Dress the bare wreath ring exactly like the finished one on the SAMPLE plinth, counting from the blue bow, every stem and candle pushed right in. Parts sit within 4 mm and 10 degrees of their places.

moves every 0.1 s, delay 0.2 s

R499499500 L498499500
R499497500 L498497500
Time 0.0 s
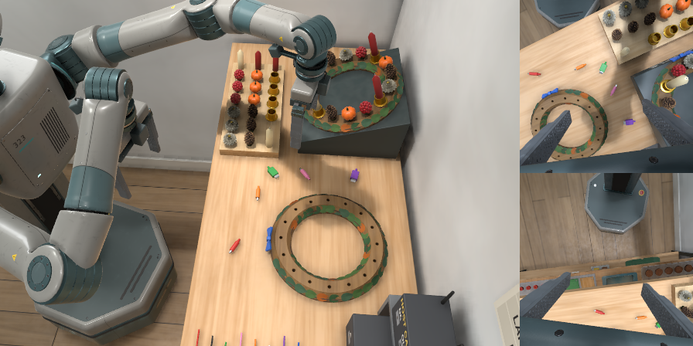C555 R428713400500600500535500594128e410683326 L524713435500600500535500594128e464671490

R499492500e500495499 L498491500e500494495
R498483500e500486499 L498483500e501486495
R498474500e500477499 L498474500e500477495
R498467500e500472500 L498467500e500472493
R498464500e500470500 L498464500e499470492
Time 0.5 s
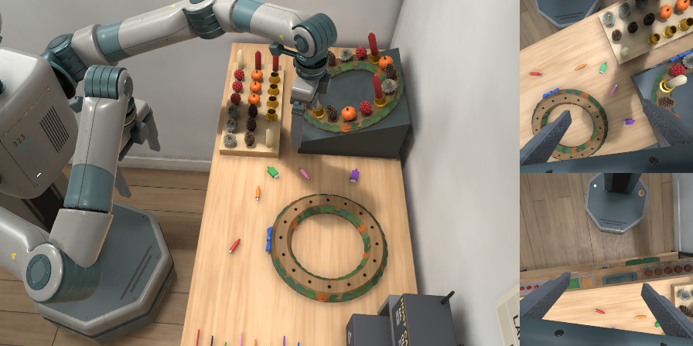C555 R428711400500600500535500594128e410681327 L524711435500600500535500594128e464669490

R499466500e500471500 L498466500e500470492
R499469500e500473500 L498469500e500472494
R499472500e500475499 L498471500e500474495
R499473500e501476499 L499472500e501475495
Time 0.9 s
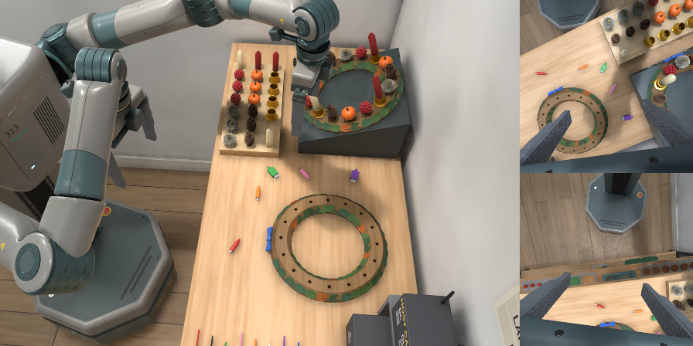C555 R428700400500600500535500594128e410671327 L524701435500600500535500594128e464659490

R498471500e501474499 L499471500e501474495
R498469500e500473499 L498469500e501472495
R498470500e500473499 L498470500e501472495
R498475500e501476498 L498475500e501474497
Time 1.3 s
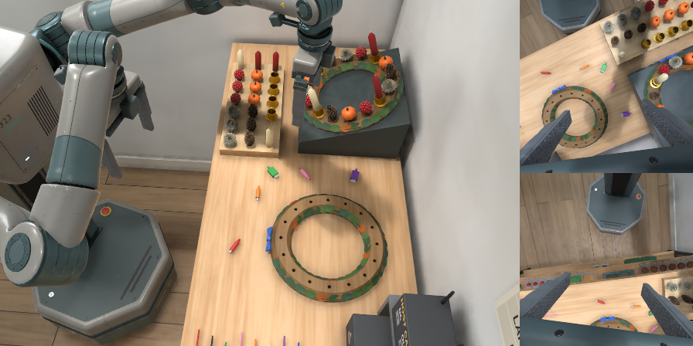C555 R428692400500600500535500594128e410663327 L524692435500600500535500594128e464650490

R498483500 L498483500e501482498
hold
R499497499
hold
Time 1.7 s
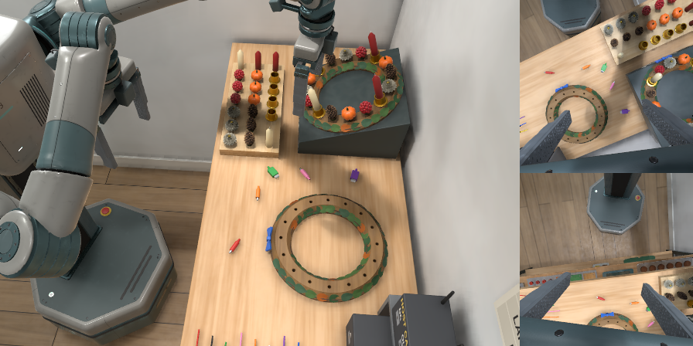C555 R427683400500600500535500594128e410654327 L524684435500600500535500594128e464641490

hold
hold
R498498500
B502498501
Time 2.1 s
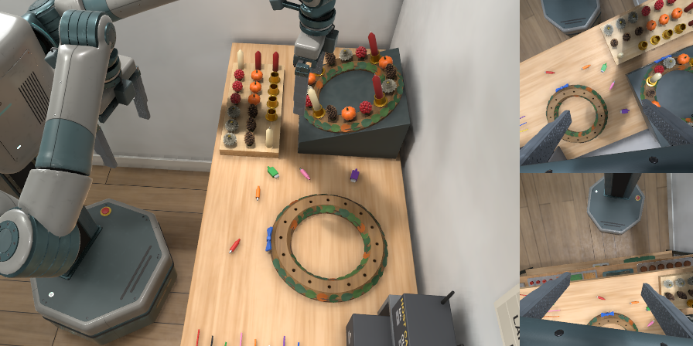C555 R428683400500600500535500594128e410653326 L524683435500600500535500594128e464641491

B506492503
B513484506
B520476510
B526469513
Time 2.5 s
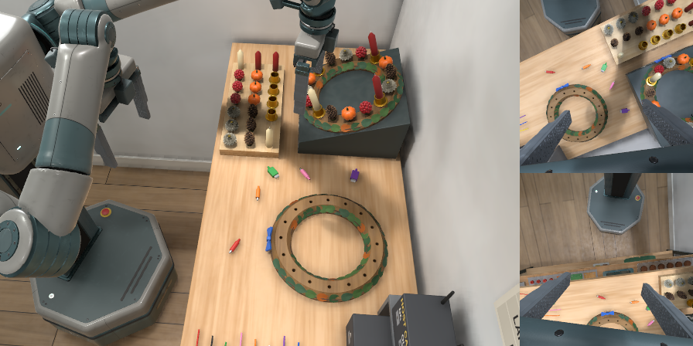C555 R428683399500600500534500594128e411653325 L525683434500600500534500594128e464640489

B532462516
B536456518
B540452520
B543449521
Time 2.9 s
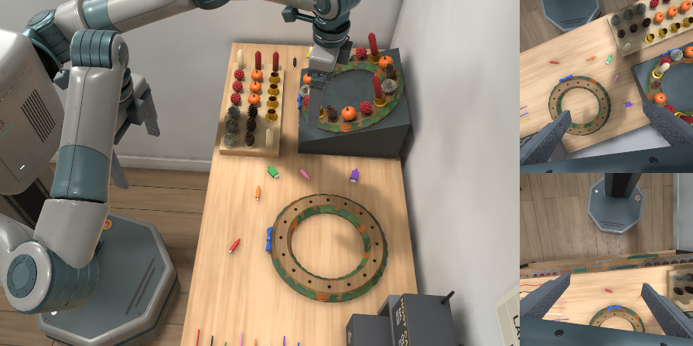C555 R437683385500600500531500595128e421654313 L531683424500600500531500595128e468641479

B545447522
B546446522
B546446522
B544447522
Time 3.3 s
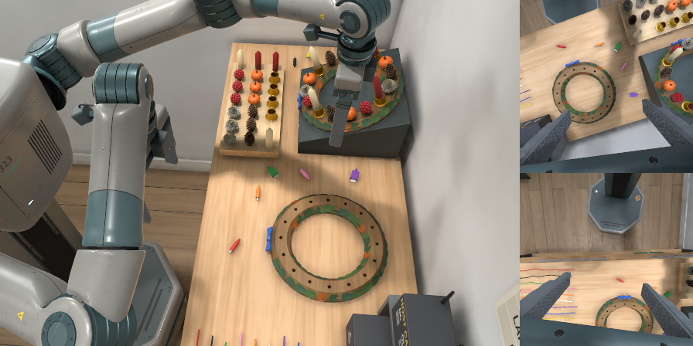C555 R450683366500600500524500597128e438653294 L542683411500600500524500597128e475641462

B541450521
B538455519
B534460516
B529465514
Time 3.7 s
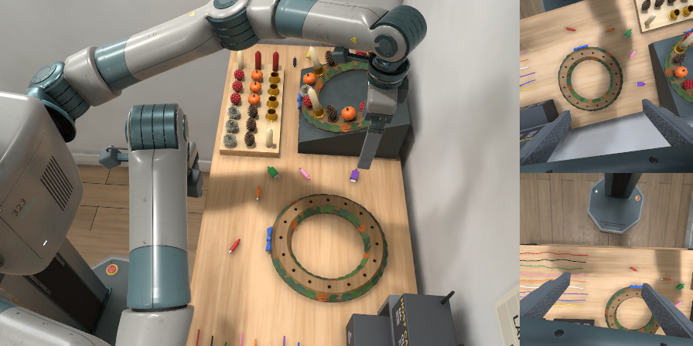C555 R464683347500600500518500598128e457653274 L553683397500600500518500598128e483640445

B523472511
B517480508
B510488505
hold
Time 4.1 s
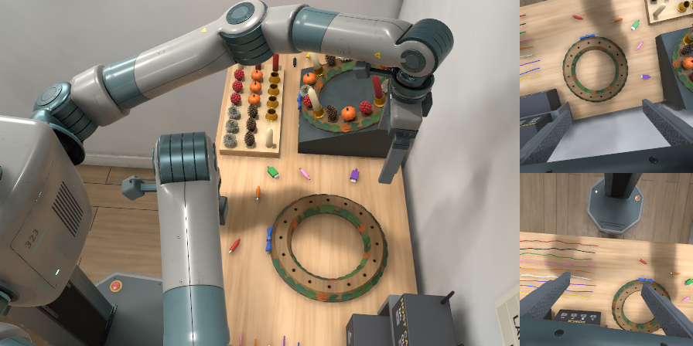C555 R474683335500600500515500599128e471653262 L561683389500600500515500599128e490640433

hold
hold
hold
hold
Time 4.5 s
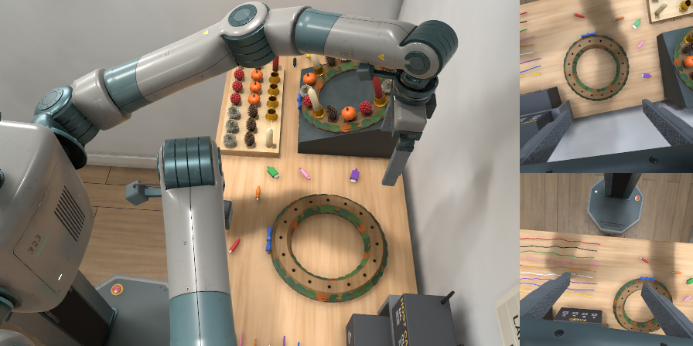C555 R475683334500600500514500599128e474653259 L561683389500600500514500599128e491640431

hold
hold
hold
hold
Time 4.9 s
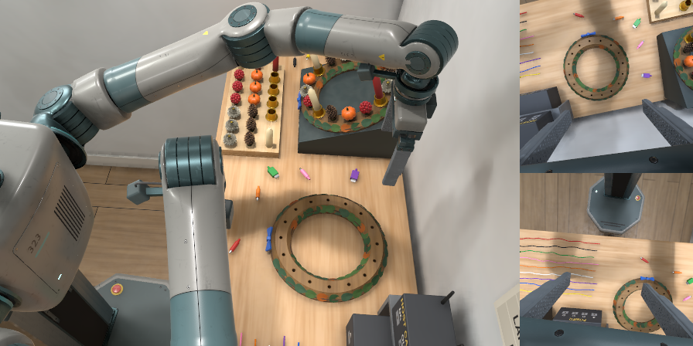C555 R475683334500600500514500599128e474653259 L562683389500600500514500599128e491641431

hold
hold
hold
hold
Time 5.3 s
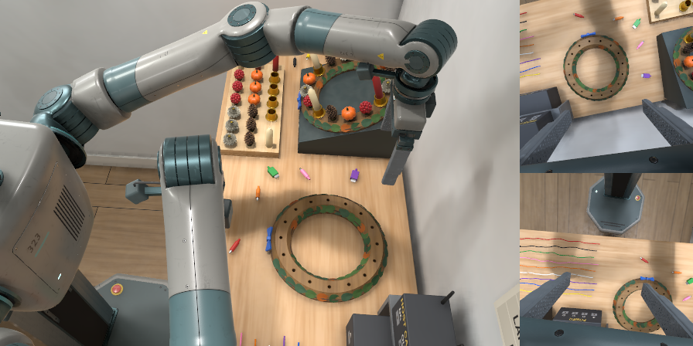C555 R475683334500600500514500599128e474653259 L562683389500600500514500599128e491640431

R492499488e491492482 L487499509500496500494
R486499477e481481467 L475499520500491500500
R481499467e471472454 L460498533500488499494e482495559
R478499464e465470451 L450498541500487499500e474492569
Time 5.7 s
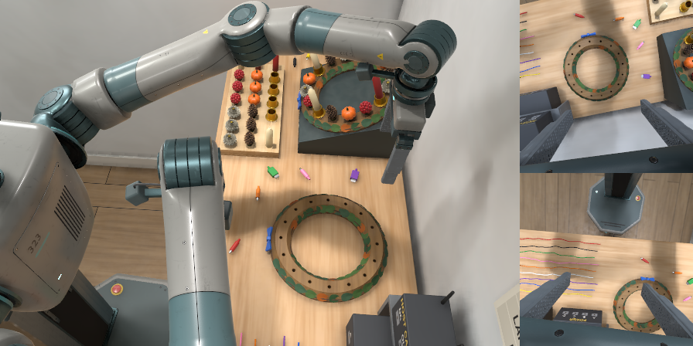C555 R475683333500600500514500599128e473653258 L561683390500600500512500599122e491640432

R477499463e462470451 L444500545500486500494e469494570
R479499464e461473456 L442502547500486501500e468499568
R485499474e471481468 L442504547499486502494e466505565
R492499485 L443505547499486502500e464508562
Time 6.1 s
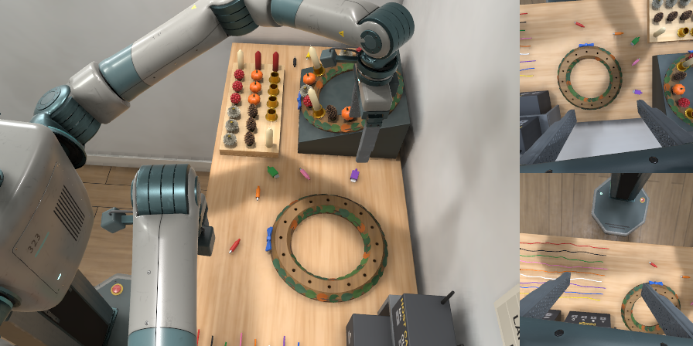C555 R468683322500600500514500599128e463643244 L546683403502600501498499600110e484638453

R496499494 L443507548499486501494
L443508549500486501500
L443509548500486501494
L442510547500486501500
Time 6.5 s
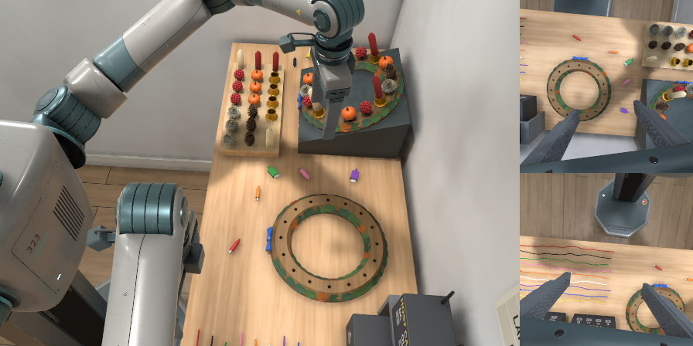C555 R466683317500600500514500599128e456638236 L529685418501600500483500599098e472640474

L443513546500486501494e455521549
L443516546500486501500e453522546
L445520545500486501494
L446523544500486501500
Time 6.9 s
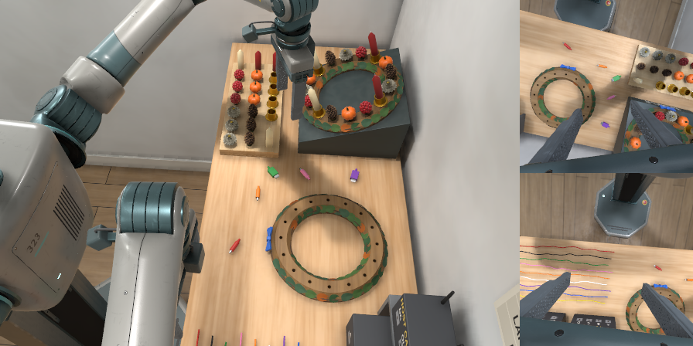C555 R465683317500600500514500599128e456638236 L513688431501600500470500595086e458646491

L447527543500486502494
L448531542500486501500
L451536540500486501494
L454542537500486501500
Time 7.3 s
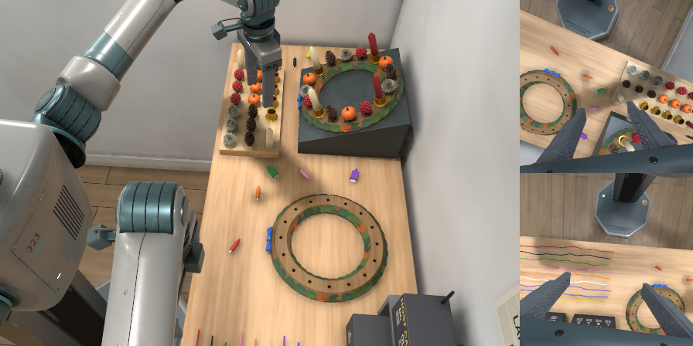C555 R466683317500600500514500599128e456638236 L495697447501600500454500589074e442655505

L458548533500486501494
L463554529500486501500
L471560523500486501494
L477563517500487501500
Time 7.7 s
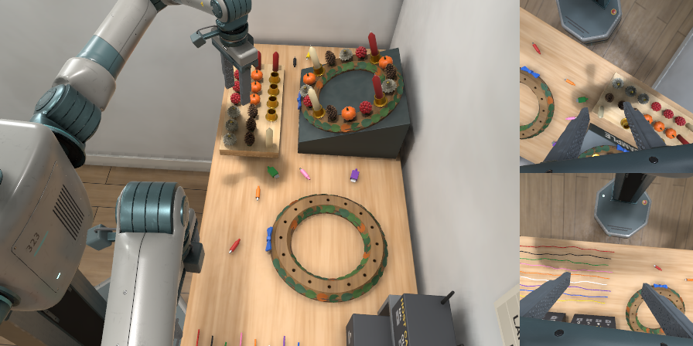C555 R465683317500600500514500599128e456638236 L482708458501600500442501582062e425668515

L485558511501490500500
L490548506
L494530502
hold
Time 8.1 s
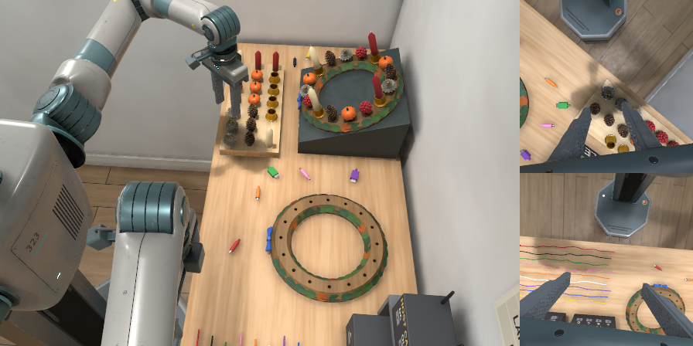C555 R465683317500600500514500599128e456638236 L474728464500600500431500573056e412679519

hold
hold
hold
hold
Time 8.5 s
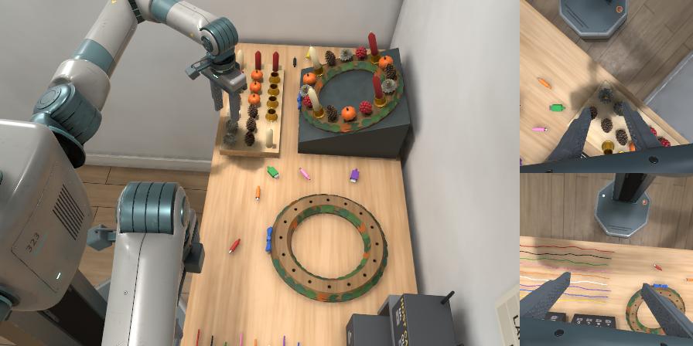C555 R466683317500600500514500599128e456638236 L473736465500600500430500571056e409681519

hold
R498499498
L499498499
hold
hold
R498499499
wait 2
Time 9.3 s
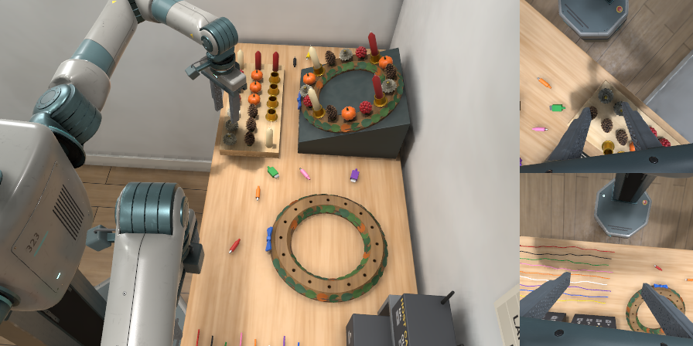C555 R465683317500600500514500599128e455638235 L473736465500600500430500571056e409681519

L498515499
L498531499
L498545499
L498549499
L499551499
L499549499
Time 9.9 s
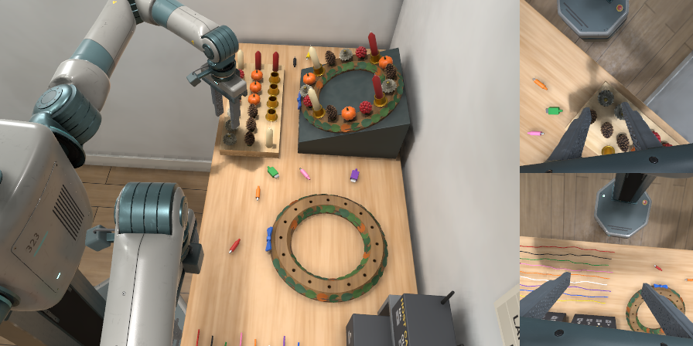C555 R465683317500600500514500599128e455638235 L473741465500600501430500571056e408681519

L499542499
L499533499
L499522499
L499513499
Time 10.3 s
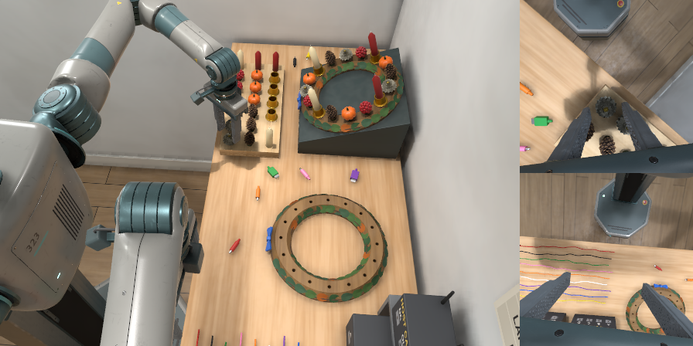C555 R465683317500600500514500599128e455638235 L473759465500600501430499571056e409682519

L499506499
hold
hold
hold
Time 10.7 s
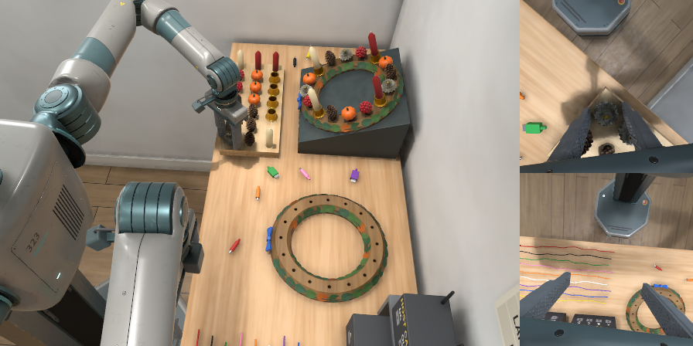C555 R465683317500600500514500599128e455638235 L473765465500600500430500571056e410682519

L498499500500500500494
hold
L499499499500500500494
L499499499
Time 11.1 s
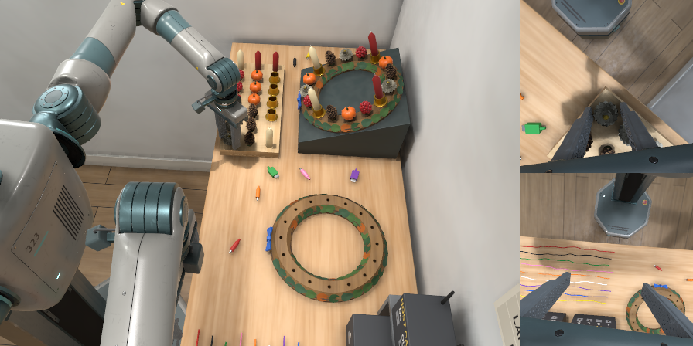C555 R465683317500600500514500599128e455638235 L473765465500600500430500571050e410682519

L499499499500500500494
hold
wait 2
L499482499500500500494
L500466498e498501499
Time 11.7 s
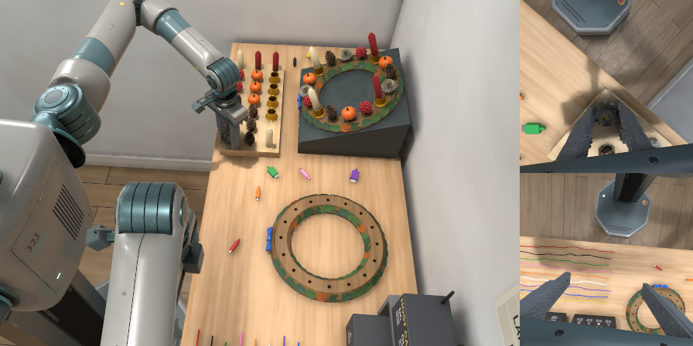C555 R465683317500600500514500599128e455638235 L473765465500600500430500571042e410682519

L503449490
L507444480
L514449465
L520459452e557474486
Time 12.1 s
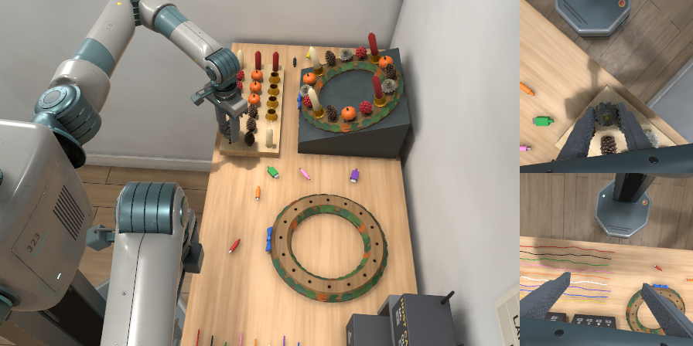C555 R465683317500600500514500599128e455638236 L474756464500600500430500571042e409682519

L525472443e569467479
L527480438e573467474
L528488436e573468468
L528492435
